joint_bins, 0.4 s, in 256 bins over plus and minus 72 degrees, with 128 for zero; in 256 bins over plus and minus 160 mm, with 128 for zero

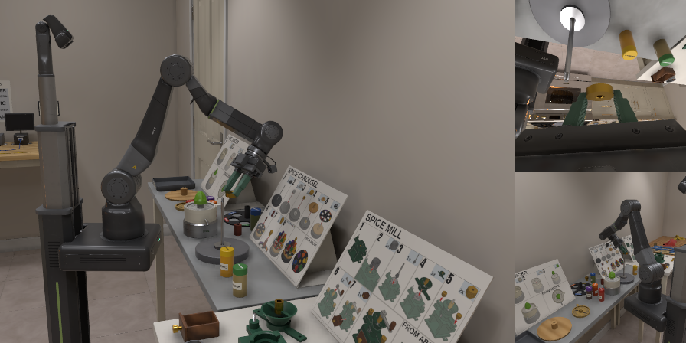R joints 0 34 86 -24 96 -33, 442 -151 233, -53 -40 -75, 61 -79 -1, 41. Torso joints 491. Camera 474 -1651 641, 3 97 -22, 100 -3 2

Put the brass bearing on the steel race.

120 123 138 132 126 137 71 128
